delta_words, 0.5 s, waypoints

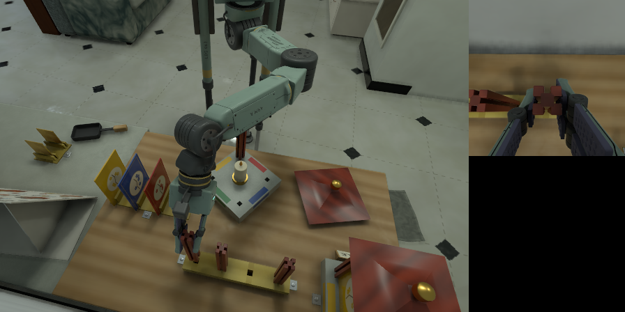R -89 552 182, -12 84 -53, -98 -1 21, 22. Base. Camera 724, 2 79 61, 100 -2 0

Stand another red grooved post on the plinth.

R right 10 up 44 away 74 cw 9 close 21 B500500500
